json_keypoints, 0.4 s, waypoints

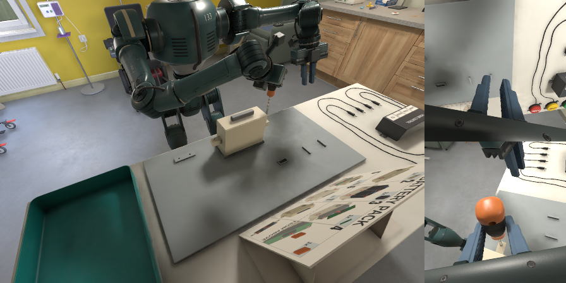R 422 143 256, -32 71 -63, 89 46 6, 31. L 415 327 210, 27 8 -96, 30 94 17, 17. Base. Camera 865 -293 571, -65 30 -70, 45 89 -3
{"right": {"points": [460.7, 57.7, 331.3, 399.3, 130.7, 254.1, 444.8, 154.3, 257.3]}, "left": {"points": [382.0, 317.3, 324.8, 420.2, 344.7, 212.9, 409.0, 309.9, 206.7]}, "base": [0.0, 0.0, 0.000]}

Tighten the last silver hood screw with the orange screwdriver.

{"right": {"points": [458.4, 57.8, 324.7, 411.4, 138.8, 249.0, 429.1, 148.0, 250.4]}, "left": {"points": [382.8, 317.4, 324.3, 420.5, 344.3, 212.1, 409.0, 309.6, 206.0]}, "base": [0.4, 0.5, 0.000]}
